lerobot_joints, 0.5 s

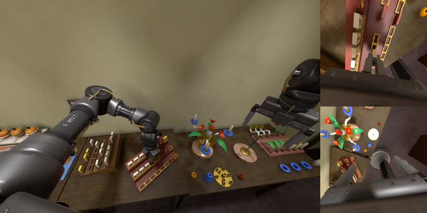R joints 142 37 -127 118 -69 34 -159, 450 -290 467, 0 0 -100, -59 -80 0, 110. L joints 86 19 -112 112 -70 -12 145, 425 137 146, 0 0 -100, -60 -80 0, 10. Torso joints 918. Camera 134 20 776, 76 17 -62, 22 -97 0
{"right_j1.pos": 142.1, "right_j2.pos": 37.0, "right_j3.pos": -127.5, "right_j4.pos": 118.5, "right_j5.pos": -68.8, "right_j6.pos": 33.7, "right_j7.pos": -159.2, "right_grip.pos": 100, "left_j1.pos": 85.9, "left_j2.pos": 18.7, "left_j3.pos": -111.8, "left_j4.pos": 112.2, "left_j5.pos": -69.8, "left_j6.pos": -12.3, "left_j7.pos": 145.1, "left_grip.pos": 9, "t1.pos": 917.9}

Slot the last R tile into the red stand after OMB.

{"right_j1.pos": 142.3, "right_j2.pos": 36.9, "right_j3.pos": -127.5, "right_j4.pos": 118.2, "right_j5.pos": -69.0, "right_j6.pos": 34.1, "right_j7.pos": -159.4, "right_grip.pos": 100, "left_j1.pos": 83.1, "left_j2.pos": 18.3, "left_j3.pos": -113.6, "left_j4.pos": 109.0, "left_j5.pos": -67.3, "left_j6.pos": -14.0, "left_j7.pos": 141.6, "left_grip.pos": 0, "t1.pos": 915.6}
